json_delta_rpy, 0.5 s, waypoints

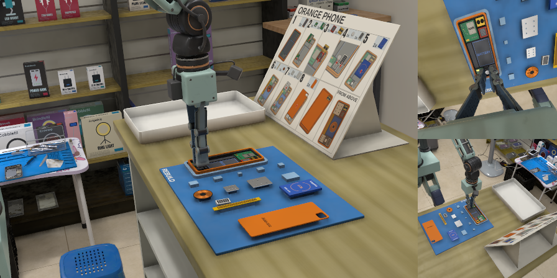R 484 169 41, 0 0 -100, -4 -100 0, 11. Camera 150 -782 467, 33 87 -36, 93 -37 -7

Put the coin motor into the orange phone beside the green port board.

{"arm": {"position": {"x": 0.0, "y": 0.4, "z": -4.7}, "grip": 0.07}}
